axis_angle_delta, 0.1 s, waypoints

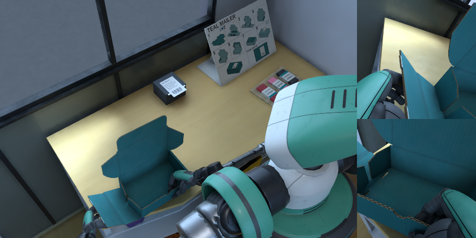R 309 224 40, -13 54 -83, 98 19 -3, 0, tips 14 41 123, 18 53 124, 4 53 124, -12 53 119, -28 51 108. L 354 452 56, 13 -84 -52, -98 -20 9, 59, tips 13 -10 124, 21 -84 125, 4 -84 125, -12 -85 122, -27 -87 109. Base. Camera -189 484 1205, 54 -31 -78, -50 -86 0

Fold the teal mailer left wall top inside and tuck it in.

right position: 0.0 0.2 -0.8; rotation: -1.00 -0.09 -0.04 2.7; thumb: 0.3 2.4 -1.1; index: 0.1 -1.5 -0.7; middle: 0.1 -0.7 -0.3; ring: 0.0 -0.2 0.0; little: 0.1 -0.1 0.0
left position: 0.3 -1.3 0.5; rotation: -0.22 0.97 0.13 3.8; gripper: 6.0; thumb: 0.2 0.2 0.0; index: 0.0 0.0 0.0; middle: 0.0 -0.1 0.0; ring: 0.0 0.0 0.0; little: 0.0 -0.1 0.0
base: 0.0 0.0 0.0
